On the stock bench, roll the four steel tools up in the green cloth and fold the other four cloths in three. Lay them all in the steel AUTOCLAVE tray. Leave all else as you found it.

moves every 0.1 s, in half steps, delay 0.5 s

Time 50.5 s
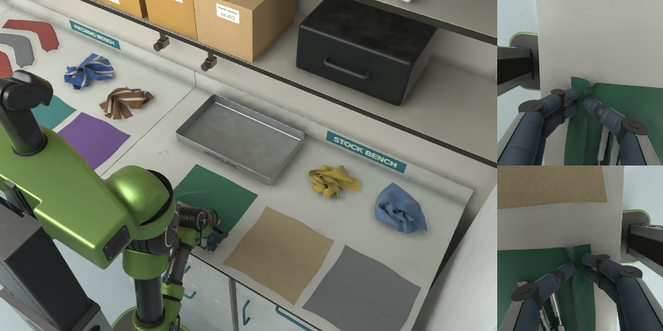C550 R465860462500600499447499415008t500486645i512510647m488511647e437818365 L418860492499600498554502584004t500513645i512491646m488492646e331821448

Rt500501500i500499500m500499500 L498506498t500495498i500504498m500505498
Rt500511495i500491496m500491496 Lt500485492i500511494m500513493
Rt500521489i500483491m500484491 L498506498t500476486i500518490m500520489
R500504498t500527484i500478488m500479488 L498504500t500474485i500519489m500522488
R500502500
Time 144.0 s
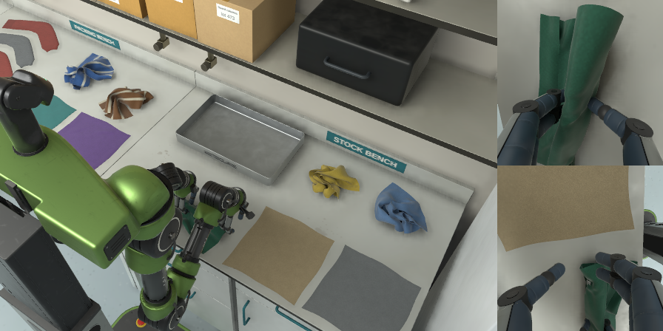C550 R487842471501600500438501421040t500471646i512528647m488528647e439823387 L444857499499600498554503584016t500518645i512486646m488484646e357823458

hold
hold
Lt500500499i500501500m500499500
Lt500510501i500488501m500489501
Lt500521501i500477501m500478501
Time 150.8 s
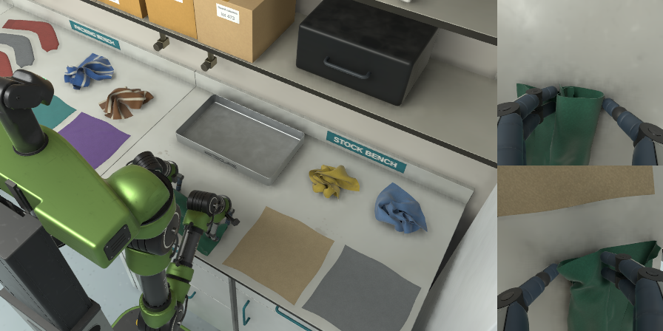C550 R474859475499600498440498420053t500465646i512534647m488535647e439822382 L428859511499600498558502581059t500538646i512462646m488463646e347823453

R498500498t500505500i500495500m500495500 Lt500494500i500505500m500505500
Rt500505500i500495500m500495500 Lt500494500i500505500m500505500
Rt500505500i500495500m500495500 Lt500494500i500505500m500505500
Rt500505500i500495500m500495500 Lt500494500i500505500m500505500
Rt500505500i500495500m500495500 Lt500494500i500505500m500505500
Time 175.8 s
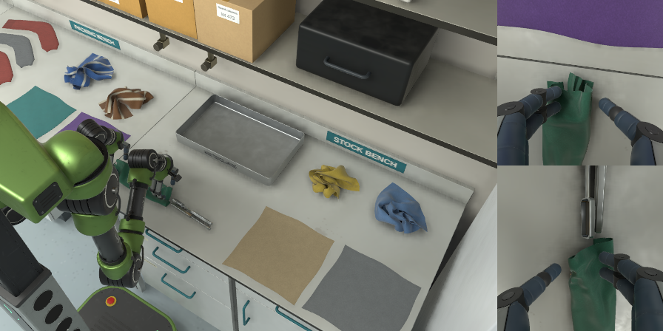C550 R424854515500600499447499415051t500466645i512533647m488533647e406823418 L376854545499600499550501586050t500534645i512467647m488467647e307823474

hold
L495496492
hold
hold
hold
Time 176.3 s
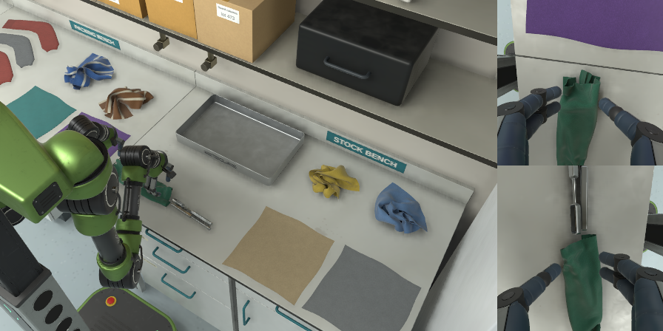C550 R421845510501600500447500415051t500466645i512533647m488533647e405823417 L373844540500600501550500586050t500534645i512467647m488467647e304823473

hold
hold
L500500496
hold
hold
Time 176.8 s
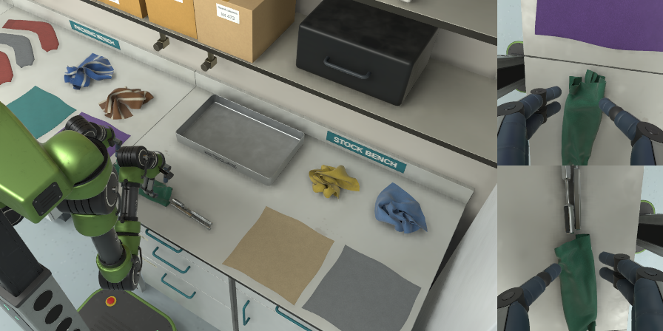C550 R419843509500600500447500415051t500466645i512533647m488533647e405823416 L372843539500600500550500586050t500534645i512467647m488467647e303823472

L500498498
hold
L500498498
hold
R498502496t500508500i500492500m500492500 L499502494t500492500i500508500m500509500
R493508493t500503500i500498500m500498500 L503510490t500497500i500502500m500502500
R489520489t500511497i500491498m500491498 L504520481t500489497i500509498m500509498
R485530488498500502500t500505500i500495500m500495500 L508528475498502500500t500495500i500505500m500505500
R482540486 L507538473
R485546488498500502500t500502501i500497501m500497501 L506544475496502500500t500498501i500503501m500503501
R489550489t500506499i500495499m500495499 L504550481t500494499i500504499m500505499
R493550493t500517494i500487496m500487496 L503550486t500484494i500512496m500513496
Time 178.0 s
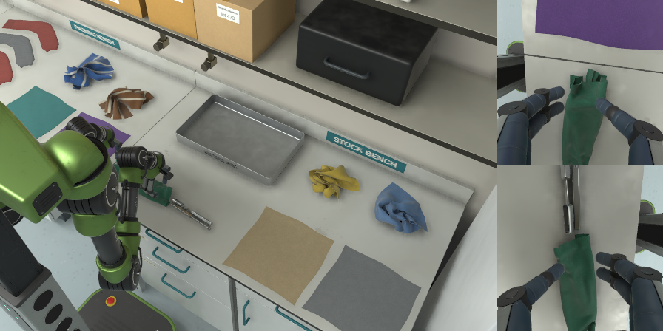C550 R419844509500600500447500415042t500470645i512529647m488529647e405823415 L372844538500600500550500586041t500530645i512471647m488471647e303823472

R495546494t500504499i500497499m500497499 L501548490t500497499i500503499m500503499
R498538496t500495502i500503501m500502501 L501542494t500505502i500498501m500497501
R498528496 L500530496
hold
Ri500501501m500502501 L500506498
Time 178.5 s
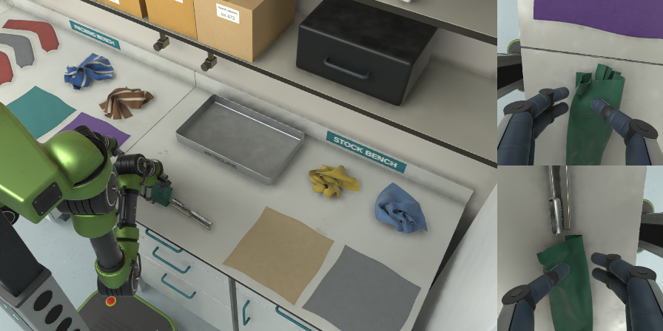C550 R416852506499600499447499415026t500478645i512522646m488522646e406823411 L374852533499600498551502586026t500521645i512478646m488479646e300822470

hold
hold
hold
hold
hold
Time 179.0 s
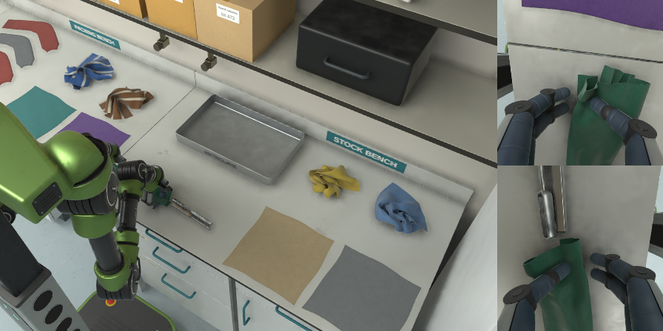C550 R416859506499600499447498415027t500477646i512522646m488521646e406823408 L374859533499600498551502586027t500522645i512478646m488478646e297822469

L500500500t500502500
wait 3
R500500498t500505500i500495500m500495500 Lt500496500i500504500m500504500
R502500500 L498500500500502500500
Rt500505500i500495500m500494500 Lt500496500m500504500
Rt500505500i500494500m500494500 Lt500496500i500504500m500504500
Rt500505500i500495500m500494500 L500500498t500496500i500504500m500504500
Rt500505500i500494500m500494500 Lt500496500m500504500
Rt500505500i500494500m500494500 Lt500496500i500504500m500504500
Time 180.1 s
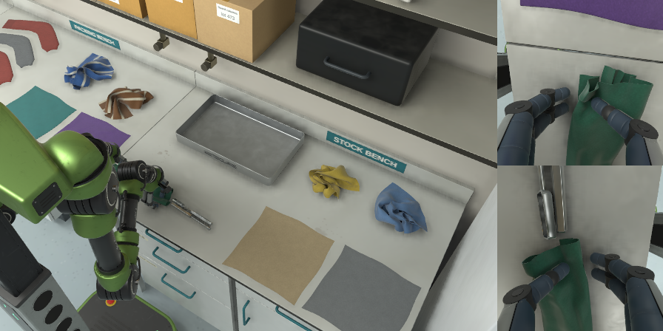C550 R416859506499600499447499415027t500478646i512521647m488521647e406823408 L374859533499600498551502586027t500523645i512479646m488479646e297822469

Rt500505500i500494500m500494500 Lt500496500i500504500m500504500
Rt500505500i500494500m500494500 Lt500496500m500504500
Rt500505500i500494500m500494500 Lt500496500i500504500m500505500
Rt500505500i500494500m500494500 Lt500496500i500504500m500505500
Rt500506499i500494499m500494499 Lt500496500i500504500m500505500
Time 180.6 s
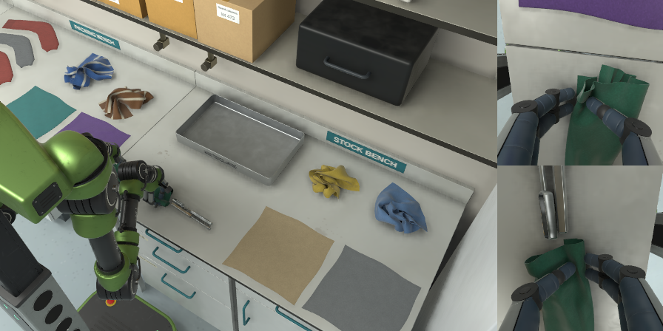C550 R416859506499600499447499415009t500486646i512512647m488512647e405823408 L374859533499600498552502585014t500516645i512485646m488485646e298822469

Rt500506499 Lt500496500i500504500m500505500
Rt500505498i500495498m500495498 Lt500495500i500504500m500505500
Rt500510495i500491496m500491496 Lt500495500i500504500m500505500
Rt500514493i500487494m500487494 Lt500495500i500505500m500506500
Rt500515492m500486493 Lt500498500i500505500m500506499
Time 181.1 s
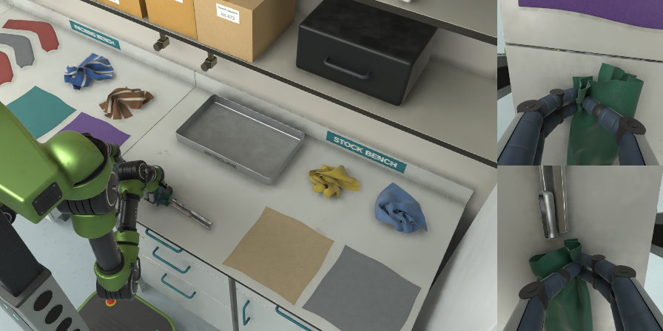C550 R416859506499600499447499415000t500492646i512506648m488505648e405823408 L374859533499600498552502585003t500511645i512490646m488491647e298822469

Ri500487494m500487494 Lt500499499i500506499m500504498
Lt500492497i500505498m500508497
Lt500487494i500508496m500511495
R498498498498500502500 Lt500483492i500511494m500514493
R500492498 L498492498
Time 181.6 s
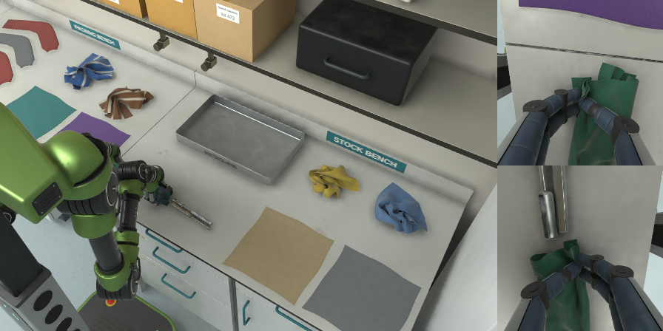C550 R416859506499600499447499415000t500493646i512504648m488504648e405823408 L374859533500600498552502585000t500507646i512494647m488494648e298822469

R500482500 L500484500500500502500
R500472502498500500500 L500472502
R502466504496500500500 L502466504498500502500
R505464506496500502500 L505462506496498502500
R507462509494500503500 L505462508494498505500
R507462513494500505500 L507462511494500505500
R510464517494500505500 L510464515494500505500
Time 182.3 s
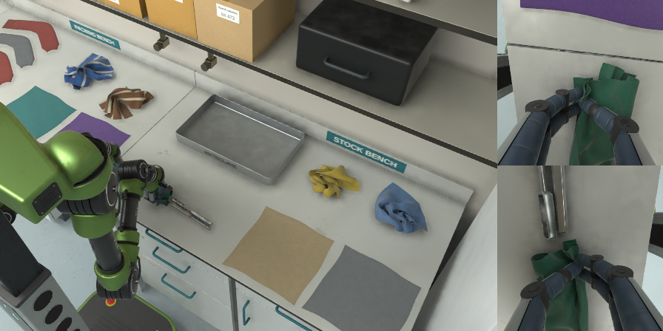C550 R416858506498600498447497415000t500493646i512504648m488504648e405823409 L374858533499600498552502585000t500507646i512495647m488495648e298822469

R512466519494500505500 L512466519494500505500
R514468521494500503500 L512468521494500505500
R514470523494500503500 L514470523494500505500
R517474524494500503500 L517474524494500503500
R517478526494500503500 L517476528494500503500
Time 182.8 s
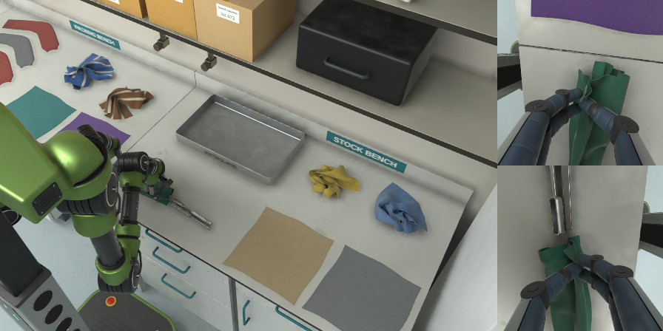C550 R417851508497600495447494416000t500493646i512504648m488504648e405823414 L375851534497600496552505586000t500507646i512495647m488496648e302823472

R517480528494500503500 L519480530494500503500
R519482530494500503500 L519482530494500505500
R521484530494500503500 L519484530
R521486532496500502500 L519486530496500502500
R519488532496500502500 L519488532496500502500
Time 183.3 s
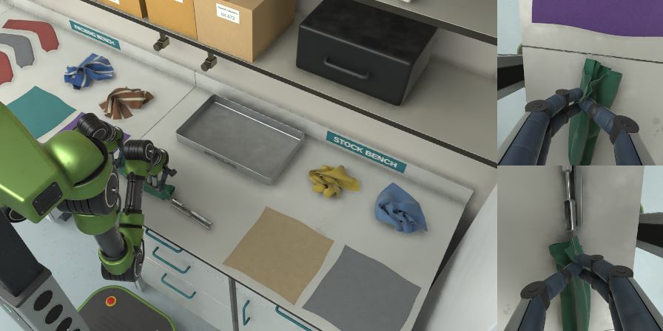C550 R420845512494599491447490416000t500493646i512504648m488504648e406823424 L378845539494600492551510585000t500507646i512495647m488496648e311823478

R519490532496500502500 L519490532
R519492530496500502500 L519490530496500502500
R519492528 L519492528
R514494523498500502500 L516494522
R510496515 L510496515
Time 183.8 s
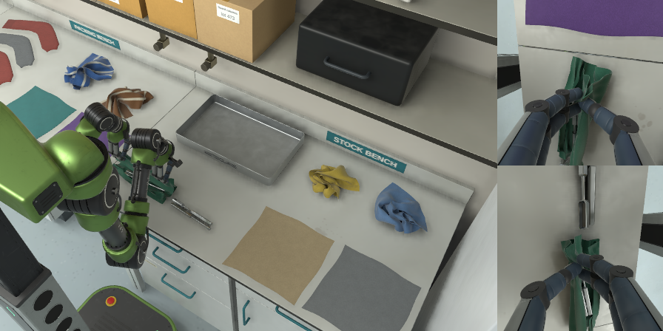C550 R424842518492599487447485416000t500493646i512504648m488504648e408823434 L381842545492599488551514585000t500507646i512495647m488496648e319823485

L505498508500500500500
L500498502
hold
hold
hold
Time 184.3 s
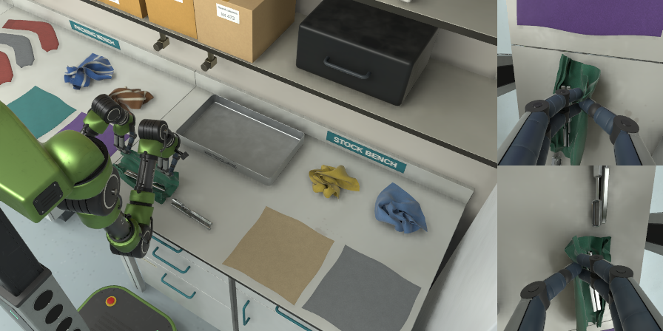C550 R428841524491598485447482417000t500493646i512504647m488504648e410821442 L385841551491599486551517584000t500507646i512495647m488496648e325822491

hold
hold
hold
hold
hold
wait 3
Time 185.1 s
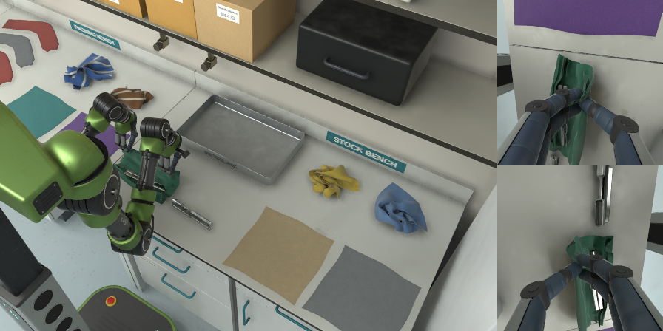C550 R428841525490598485447482417000t500493646i512504647m488504648e410821443 L386841552491599486551517584000t500507646i512495647m488496648e326822492

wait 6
R504502504 L502502504
R509504511 L507506509500498500500
R514510519502500498500 L512510519502498500500
R516512522504500498500 L515514525
R517516524 L517516526504498498500
R517518524504500498500 L517516526504496498500
R517520526504500498500 L517520526
R517522524506500497500 L515522525504496498500
R517522524506500497500 L514524523
R514524521506500495500 L514524521506498497500
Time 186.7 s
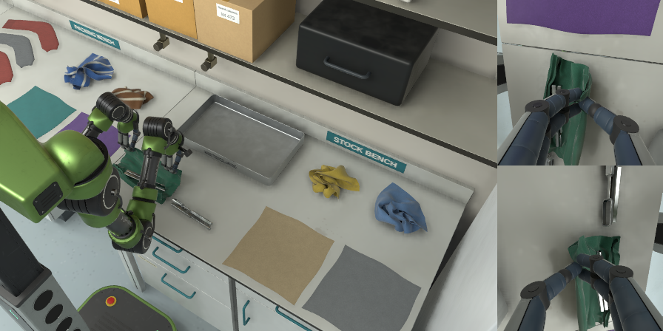C550 R431843529491599486447483417000t500493646i512504647m488504648e411820445 L388843556491599486550516585000t500507646i512495647m488496648e328821494

R514526519506500495500 L514526521506500495500
R512530519508500495500 L512528519508500495500
R512532517508500495500 L510530517508500495500
R510532517508500495500 L510532517508500495500
R510532515508500495500 L510532515508500495500
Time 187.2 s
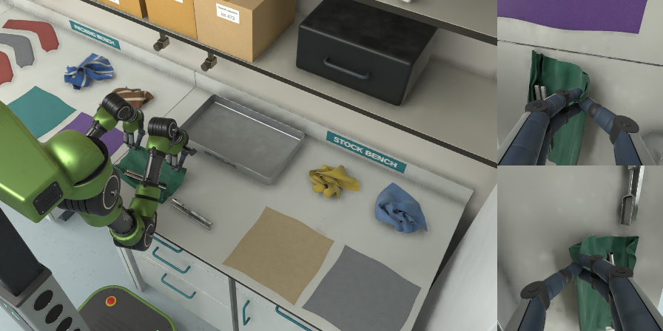C550 R434847534492599488447486416000t500493646i512504647m488504648e411820447 L391847561492599488548514586000t500507646i512495647m488496648e329821496

R510530515510500495500 L510532515510500495500
R509528511510500495500 L507528513510500495500
R507524509510500495500 L505524510509500493500
R505514506508500495500 L503516506
R502508502
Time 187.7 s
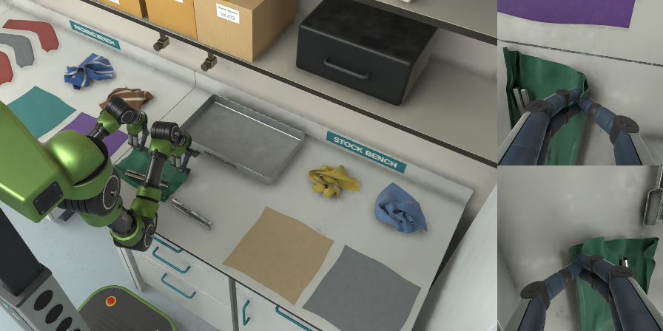C550 R436853538495600492447491416000t500493646i512504647m488504648e411820446 L394853565495600492549509587000t500507646i512495647m488496648e329821496

hold
L500500498502500500500
hold
hold
hold
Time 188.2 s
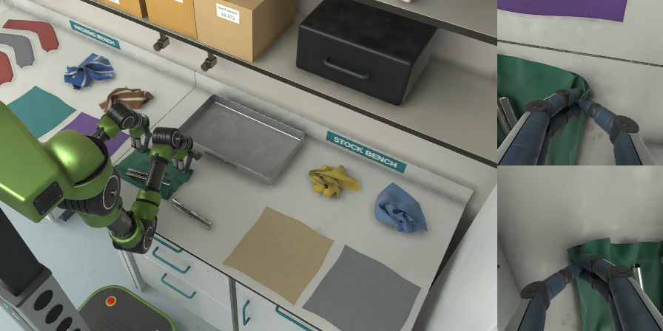C550 R438858540499600498447497415000t500494646i512504647m488504648e411820445 L395858567499600497549503587000t500507646i512495647m488496648e327821494

Rt500514493 L500496500m500513494
R498498498t500507495i500495496m500494496 Lt500491495i500505497m500506496
Rt500493499i500509499m500509499 Lt500507498i500491499m500492498
Rt500482500i500519499m500519499 Lt500518500i500482500m500481499
Rt500480501i500522500m500522500 Lt500521500i500480500m500479499
Ri500516500 Lm500484500
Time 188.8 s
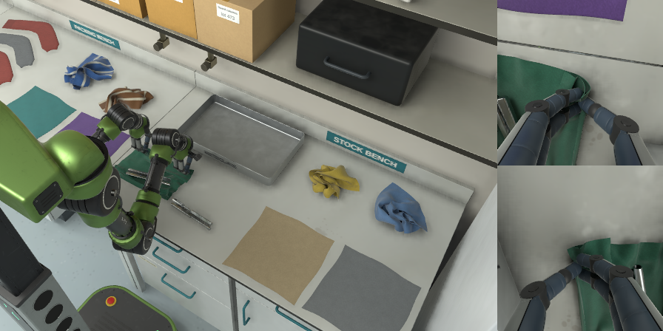C550 R438858541499600498447498415000t500494646i512504647m488504648e411820444 L395858567499600498549502587000t500507646i512495647m488496648e327821494

Rt500494500i500507500m500508500 Lt500506500i500493500m500493500
hold
hold
hold
hold
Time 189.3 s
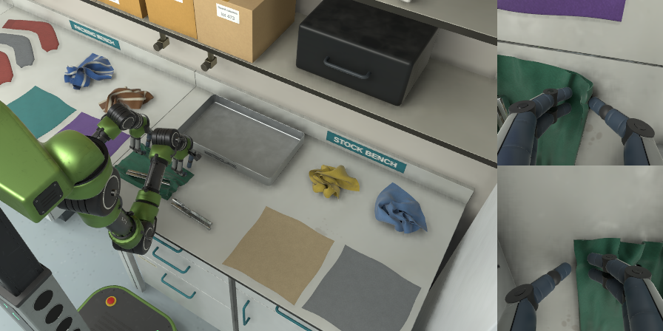C550 R438858541499600498447498415031t500475646i512523646m488523647e411820444 L396858568499600498549502587031t500525645i512477647m488477646e327821494

R500488498 L500488498502498500500
R500474498 L498474498
R500462496 L498462496500496500500
R498454496 L498454496500496500500
R497452494 L497452492
R495452492 L495452490
R495454490 L493456491
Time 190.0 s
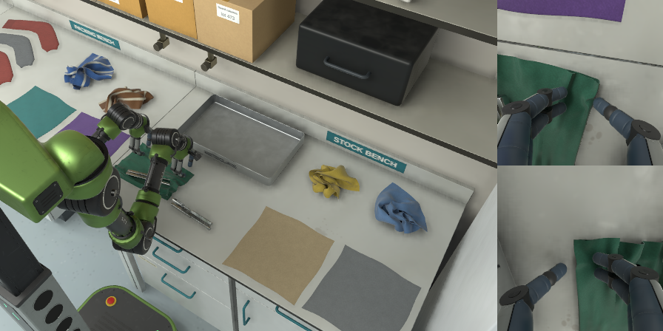C550 R438857541499600498447498415035t500473645i512525646m488526646e411820444 L396857568499600499549502587035t500527646i512474647m488474646e327821494

R493460489 L493460491
R495472492 L495472492
L497484494
hold
hold
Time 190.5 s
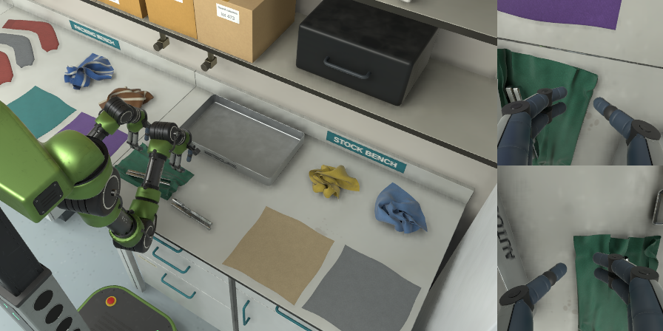C550 R438848540499600499447498415035t500473645i512525646m488526646e411820446 L395848567499600499547501588035t500527646i512474647m488474646e328821495

hold
R491502495t500504500i500496500m500496500 L499502494t500495500i500504500m500504500
R483504494t500512500i500489500m500488500 L501506490t500489500i500511500m500511500
R473510493t500512500i500489500 L501514486t500496499i500503499m500503500
R467512491t500505500i500496500m500495500 L502518482t500497500i500503500m500502500
R463516492t500504498i500497499m500497499 L500524480t500499500i500501500m500501500
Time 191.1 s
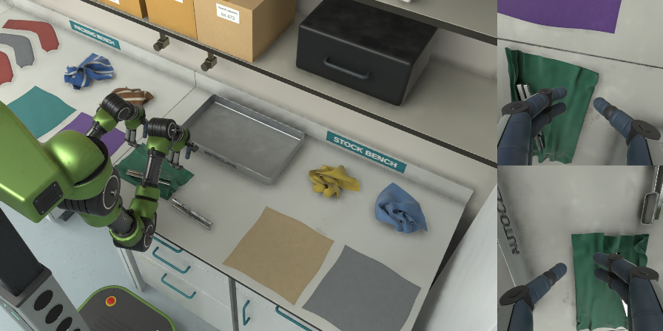C550 R437845539499600498447498415035t500473645i512525646m488526646e411820446 L394845566499600499547502588035t500527646i512474647m488474646e329821495

R461520490t500503500i500497500m500497500 L500526480t500493498i500505499m500505499
R463522490t500503499i500498499m500498499 L500528484t500497500i500503500m500503500
R465526490t500506498i500495499m500495499 L501528486t500498500
R469528491t500501500i500498500m500498500 L501530488500502500500t500495499i500504499m500504499
R473532491t500501500i500499500m500499500 L501532490t500499500i500501500m500501500
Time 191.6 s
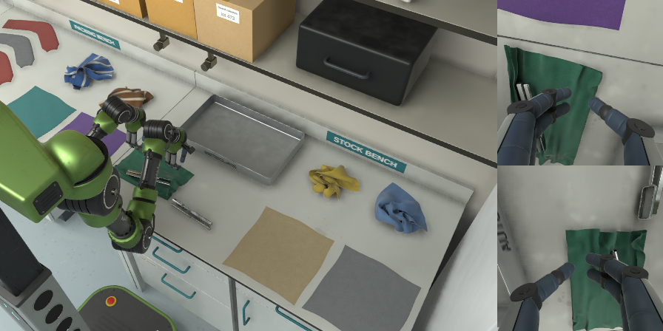C550 R433847538499600498447498415015t500484645i512516646m488516646e410820444 L395847563499600499547502588022t500519645i512481647m488480646e328821493

R475534491t500505499i500496499m500496499 L501530492t500495498i500504499m500505499
R479534492t500499500i500500501m500499500 L499528492t500500501i500500501m500500501
R483532494t500504499i500497499m500496499 L499524494t500496499i500504499m500504499
R487528493t500498501i500501501m500501501 L498522496t500504502i500499501m500499501
R493518495t500497502
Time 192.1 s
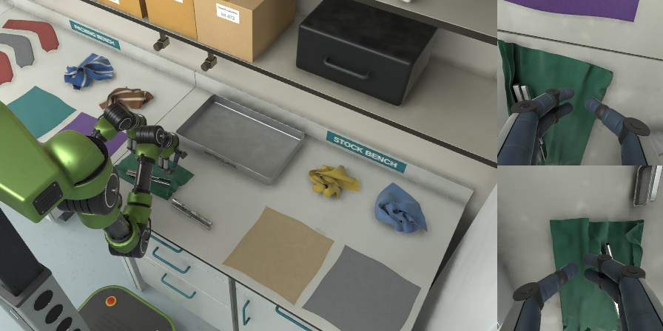C550 R426852536499600498447498415006t500488644i512512646m488512646e408821440 L395853561499600499547502588011t500513644i512485646m488485646e325822491

Rm500502501 Lt500504501
hold
L500500498
Ri500501501
hold
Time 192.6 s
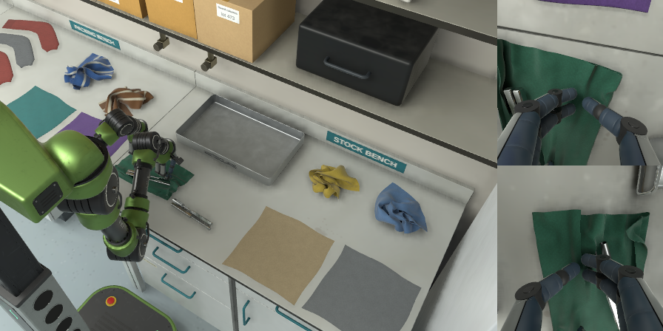C550 R423858535499600498447498415004t500490644i512511646m488510646e407822437 L395858560499600499548502588011t500514645i512486646m488486646e324822490

hold
hold
hold
R492494503 L494492499
R487488507 L486488497
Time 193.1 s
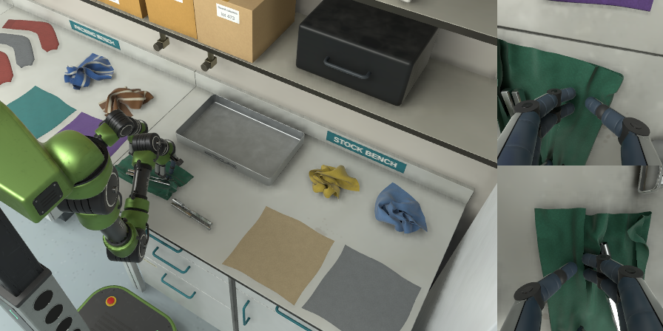C550 R423858535499600498447498415007t500487646i512511647m488511646e407822437 L395859560499600499548502588013t500515645i512486647m488486647e324822490

R479486514 L478486498
R474490517 L474488497500498498500
R470496519 L470494497
R470502519 L469500495
R475508515 L476508496
R481514510 L483514496
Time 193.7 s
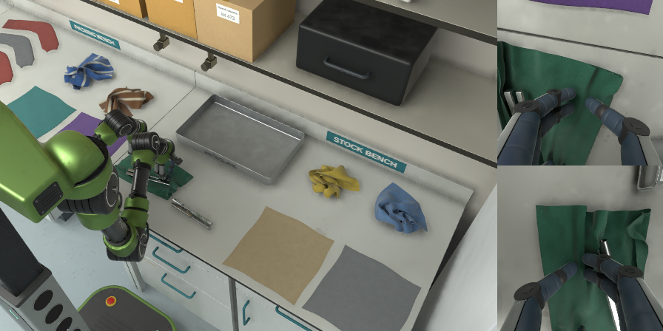C550 R422858536499600498447498415007t500487646i512512647m488511646e407822438 L394858560499600499548502588013t500515645i512486647m488486647e324822490

L492512497
hold
hold
hold
R500500498
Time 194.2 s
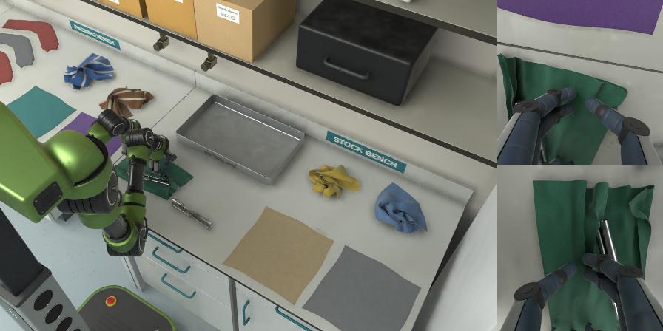C550 R417858540499600498447498415007t500487646i512512647m488511646e406821441 L389858560500600499547501588013t500515645i512486647m488486647e320823487

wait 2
R500500498 L500500498500502502500
hold
R500502496 L500502500
hold
R500502498 L500502498
R500502498 L500502498
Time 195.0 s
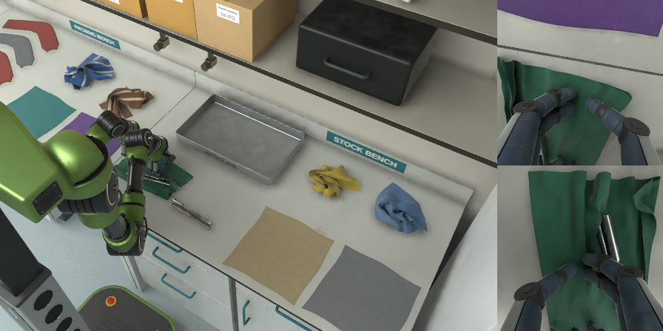C550 R416859540499600498447498415007t500487646i512512647m488511646e406821442 L388859560500600499547501588013t500515645i512486647m488486647e319823486

L500504498
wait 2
Rt500496500i500504500m500504501 Lt500506501i500496500m500495500
Rt500486499i500512499m500513500 Lt500516501i500487500m500487500
Rt500474499i500520500m500521500 Lt500528500i500480500m500480500
Rt500464498i500525500m500526500 L498502498t500538498i500474500m500475500
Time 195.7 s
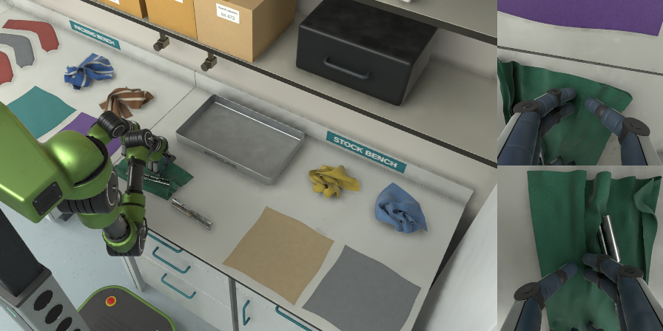C550 R416859540499600499447498415007t500488646i512512647m488511646e406821442 L388859560499600499548502588012t500515645i512486647m488486647e320823487

Rt500459496i500532500m500528500 L498502498t500543495i500473500m500473500
Rt500457493i500541497m500528500 Lt500545492i500472500m500472500
Rt500472497i500545493m500532498 Lt500529496i500467498m500470499
Rt500489503i500537492m500531497 Lt500508502i500471496m500469496
Rt500502505i500511499m500518498 Lt500495505i500483497
Ri500494503m500504500 Lt500492505i500498500m500495499
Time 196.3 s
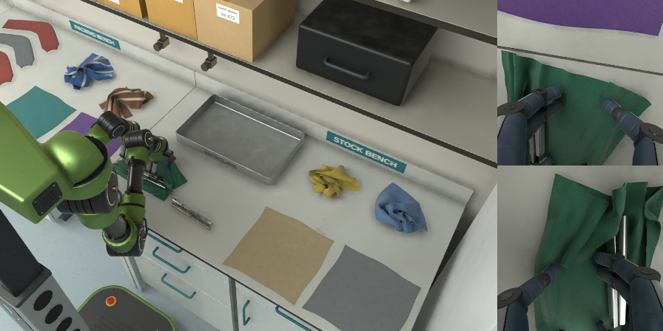C550 R416860540499600498447498415057t500459644i512532647m488533647e406821442 L388860560499600499548501588064t500545645i512464647m488464647e320823487

R500500498t500504502i500488505m500496501 L500500498i500504502m500505502
R500500500m500495501 L502502500i500505502
L502504502m500504501
R502500502t500501500i500498501
R502500502 L502504502
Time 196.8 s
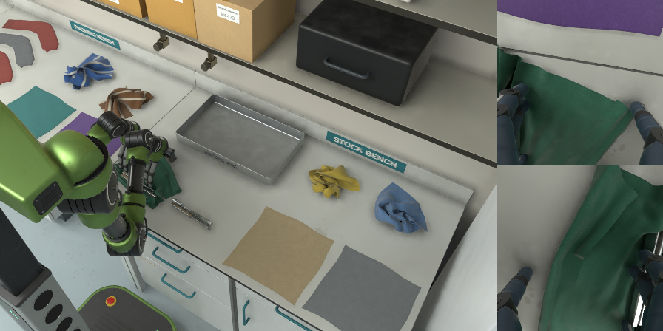C550 R416860540499600498447498415126t500429645i512577643m488573645e406821441 L388860560499600499548502588126t500573644i512425645m488423644e320823486

R502500504 L502502502t500499500
R502500504 L502502504
R502502504 L502502504
R502502504 L502500504t500501500i500502500
L502502504
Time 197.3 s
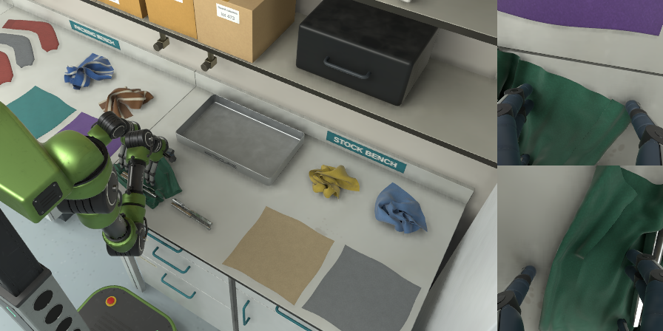C550 R416860540499600498447498415121t500431646i512569646m488568646e406821442 L388860560499600499548501588125t500571645i512429647m488430646e320823487

R502500502 Lt500502500
R502500504t500499500 L502502504t500502500
L502500504
R502502504 L502500504
R502502504t500499500 L502502504t500502499
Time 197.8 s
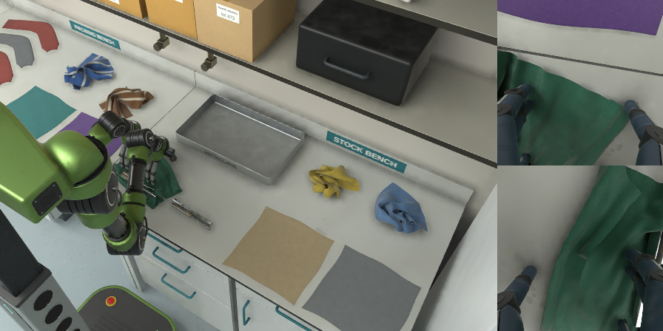C550 R416860541499600499447498415120t500432646i512568647m488568646e406821442 L389860561499600499548501588123t500570646i512430647m488430646e320823487

R504500504 L502502504i500499500
Ri500499500
R502500504 L502500504
Rt500498499 L502502504
R502502504 L502502504
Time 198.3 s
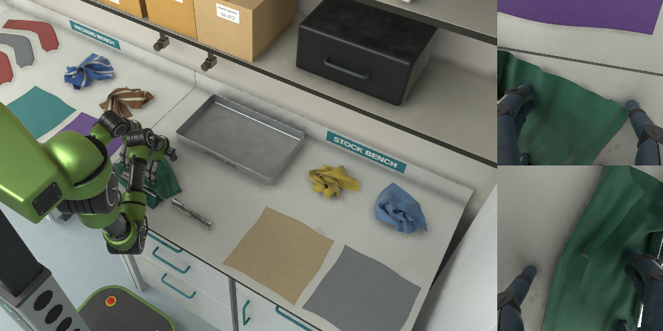C550 R417860542499600499447499415120t500432646i512569647m488568646e406821443 L389860562499600499548501588124t500571646i512431646m488430646e321823488

hold
R502500502 L502500502
R502500502 L502502504i500501501
R502500504
R502502504t500501500 L502502504
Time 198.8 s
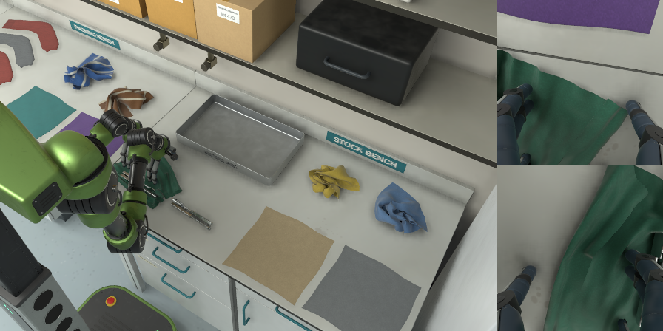C550 R417860543499600499447499415120t500431645i512568647m488568646e406821444 L390860563499600499548501588125t500572645i512429646m488430646e322823488

R502502504 L502500504i500502500
hold
R502500502 L502502504
R502500502 L502502504
R502502504 L502502504
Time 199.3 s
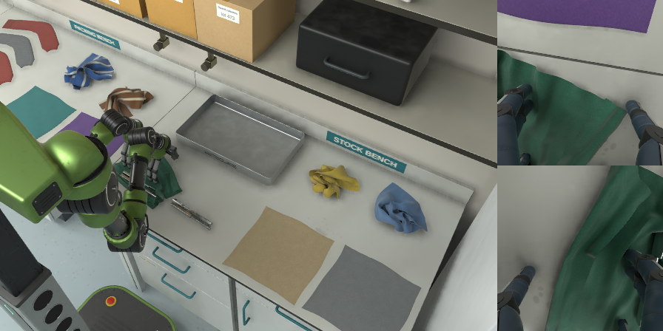C550 R418860544499600499447498415121t500430645i512568646m488568646e406820445 L390860563499600499548501588125t500571645i512429647m488429646e322823489

R502502504t500499500 L502500504
R502500504 L502500504t500501500
R504500504 L502502504t500501500
Rt500499500 L502502504t500499500
R502500504 L502502504t500499500
